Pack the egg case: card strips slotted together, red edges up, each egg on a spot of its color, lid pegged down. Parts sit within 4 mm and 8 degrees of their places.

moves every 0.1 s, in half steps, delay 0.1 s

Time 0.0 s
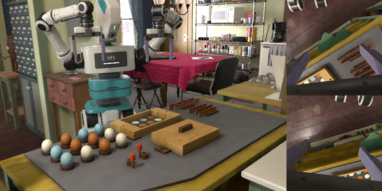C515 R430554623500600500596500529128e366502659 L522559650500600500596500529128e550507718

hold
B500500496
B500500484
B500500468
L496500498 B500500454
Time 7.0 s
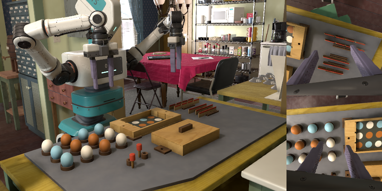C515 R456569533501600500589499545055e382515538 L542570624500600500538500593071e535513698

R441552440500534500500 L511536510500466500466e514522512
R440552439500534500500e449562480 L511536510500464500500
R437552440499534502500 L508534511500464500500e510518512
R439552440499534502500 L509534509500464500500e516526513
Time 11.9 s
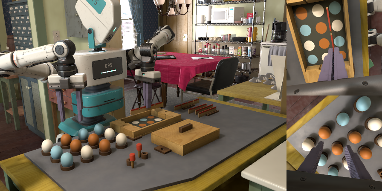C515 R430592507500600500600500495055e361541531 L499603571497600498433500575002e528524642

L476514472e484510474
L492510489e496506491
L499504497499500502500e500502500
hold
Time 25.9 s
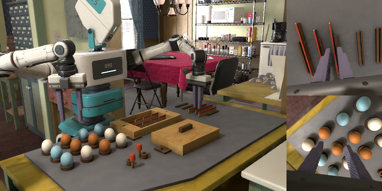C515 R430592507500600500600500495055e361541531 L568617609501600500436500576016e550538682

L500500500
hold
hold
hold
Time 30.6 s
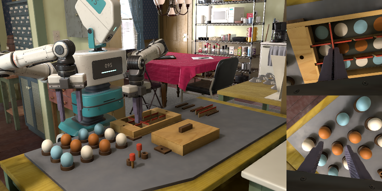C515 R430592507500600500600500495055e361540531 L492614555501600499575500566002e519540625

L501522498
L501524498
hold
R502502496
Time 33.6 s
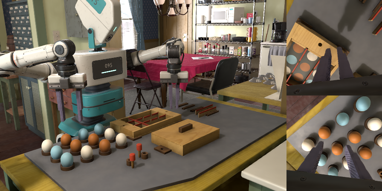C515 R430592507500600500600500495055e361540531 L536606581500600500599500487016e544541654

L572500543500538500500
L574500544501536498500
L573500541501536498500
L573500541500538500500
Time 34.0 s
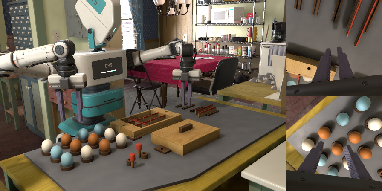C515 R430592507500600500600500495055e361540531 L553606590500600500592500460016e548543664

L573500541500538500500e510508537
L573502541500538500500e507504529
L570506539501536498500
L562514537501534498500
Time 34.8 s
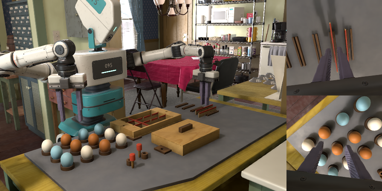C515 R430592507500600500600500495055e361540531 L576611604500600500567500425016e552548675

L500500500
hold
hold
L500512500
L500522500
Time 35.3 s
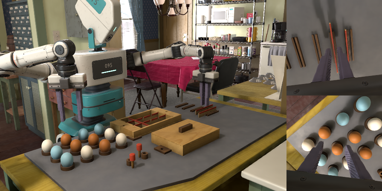C515 R430592507500600500600500495055e361540531 L576612604500600499567500426016e552549676

L500524500
L500520500502500501484
L500512500
hold
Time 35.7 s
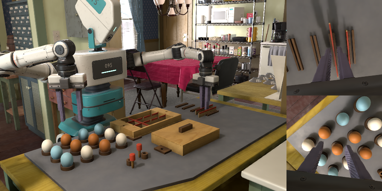C515 R430592507500600500600500495055e361540531 L576617604500600500567501426016e553551676

L500502500
hold
hold
hold
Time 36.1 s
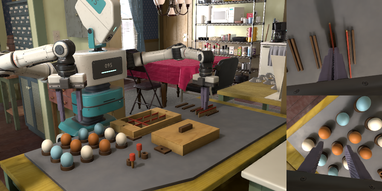C515 R430592507500600500600500495055e361540531 L576617604500600500567500425002e553551675

hold
L500484500
L500466500500498500500
L498448499498486499500e496472500
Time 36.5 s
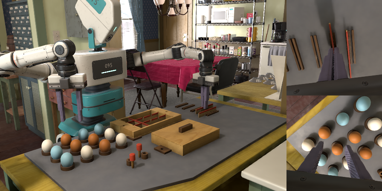C515 R430592507500600500600500495055e361540531 L576613604500600500567500426002e552550675

L493444496498474499500e494468499
L475454487498466499500
L458470476500464500500
L442486469500464500500
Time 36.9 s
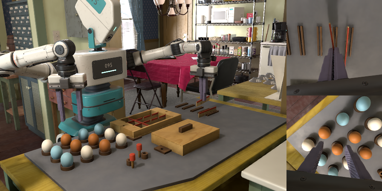C515 R430592507500600500600500495055e361540531 L573604602501600499581499441002e551545675

L431494464497464501500
L427498462497462501500e492486477
L430500461499462502500e489484474
L432502462499464502500
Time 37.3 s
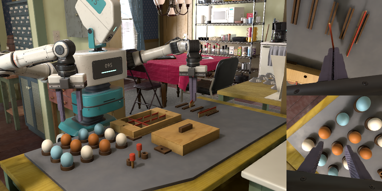C515 R430592507500600500600500495055e361540531 L556603593501600498595498469002e549541669

L431500464497464501500
L431500464497462501500
L431500464497462501500
L431500464497462501500e481484463
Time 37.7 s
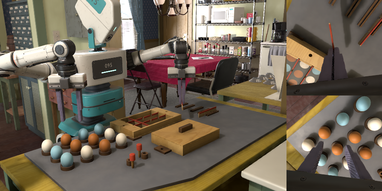C515 R430592507500600500600500495055e361540531 L541603585502600497600498497002e547540662

L431500464497464501500e479484462
L434500463497464501500e477486458
L434500463497462501500e475486457
L431500464497462501500e471488456
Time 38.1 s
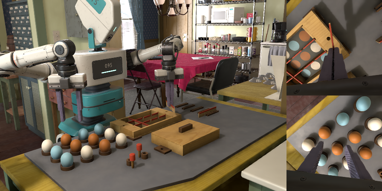C515 R430592507500600500600500495055e361540531 L528603578503600496598498522002e543537655

L431500464499464502500e469488456
L432500462499464502500
L432500462497464501500
L431504464496464500500
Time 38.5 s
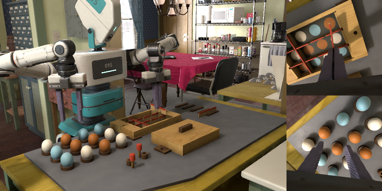C515 R430592507500600500600500495055e361540531 L511603568504600496586499551002e534534642

L436506466497466501500
L456510477499476502500
L479514489499486502500
L495510497
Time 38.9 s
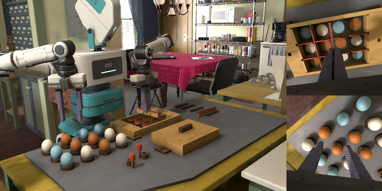C515 R430592507500600500600500495055e361540531 L501605563504600496575500566002e528534635

hold
hold
L502504501499500497500
L502510501
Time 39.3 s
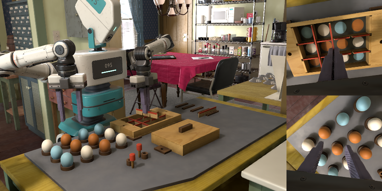C515 R430592507500600500600500495055e361540531 L501606563504600495574500567002e528534635

L499514502
L498518504e500500500
L498518504
L497518501501502503500
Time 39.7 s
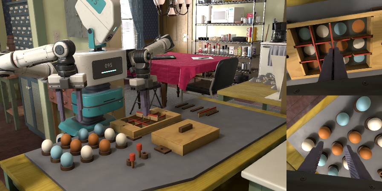C515 R430592507500600500600500495055e361540531 L501609564505600495574500567002e528535635

L500522500504502505500
L501526498506500506500
L501524498505500503500
L503522499502500501500
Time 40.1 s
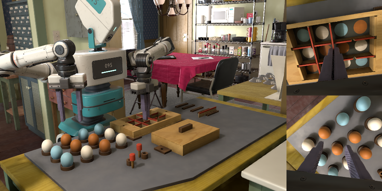C515 R430592507500600500600500495055e361540531 L501614563502600498575500566002e529538634

L503520499
L503522499
L503524499
hold
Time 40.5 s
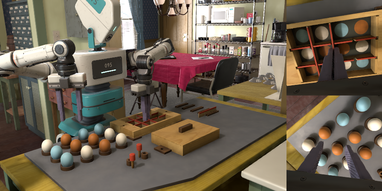C515 R430592507500600500600500495055e361540531 L501615563501600498575500566002e529539633

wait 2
L503514499502500501500
L500504500504500502514
L500502500
hold
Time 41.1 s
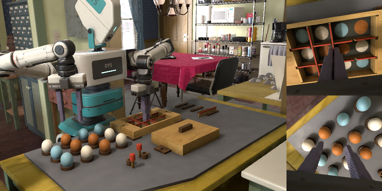C515 R430592507500600500600500495055e361540531 L501615563501600499575500566014e528540633

hold
hold
hold
L500484500
L502466501500498500500
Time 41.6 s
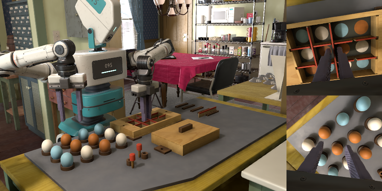C515 R430592507500600500600500495055e361540531 L501615563500600500575500566016e528540633

L508460502500486500500
L520466506500472500500e501476514
L543478516500466500500e516480526
L566490526500464500500e530490538
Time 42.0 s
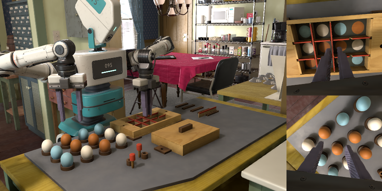C515 R430592507500600500600500495055e361540531 L503608564500600500567500574016e528536635

L573498529502462501500e532496542
L569500527502462501500
L567500527500462500500
L567500527500462500500
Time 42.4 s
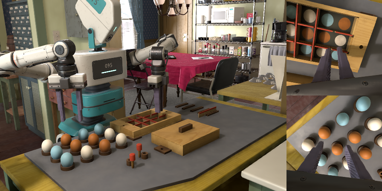C515 R430592507500600500600500495055e361540531 L519606571500600500540500592016e536535645

L567500527500464500500
L567500524501464498500
L566502526501464498500e515496528
L567500527500462500500e514496530
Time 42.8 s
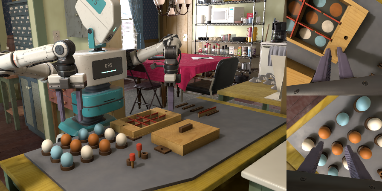C515 R430592507500600500600500495055e361540531 L532606576500600500516500599016e540535650

L567498527500462500500e515500528
L567500527500464500500e513502523
L567502527500464500500
L567500524500462500500
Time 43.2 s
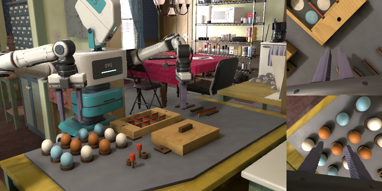C515 R430592507500600500600500495055e361540531 L547606582500600500488500599016e543535657

L567500527501462498500
L567502527501464498500
L568500525500464500500
L568502525500462500500
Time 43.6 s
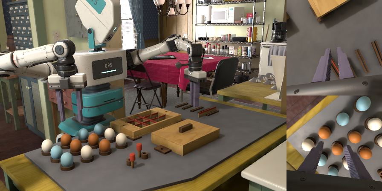C515 R430592507500600500600500495055e361540531 L562606588500600500460500592016e545537661

L564508525500464500500e503504506
L554514522500468500500
L535520514501478498500
L519526508501490498500
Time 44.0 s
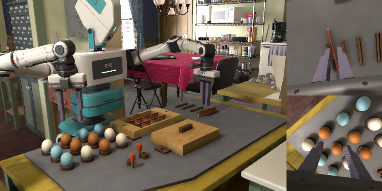C515 R430592507500600500600500495055e361540531 L576608593499600500437500578016e546539662

L508516502
hold
hold
L498512499
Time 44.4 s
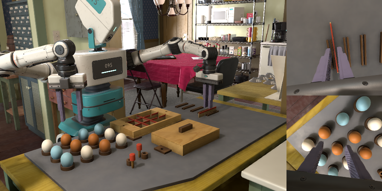C515 R430592507500600500600500495055e361540531 L578611594500600500433500575016e547540662

L498524499
L499526502
L500520500498500499484
L500512500
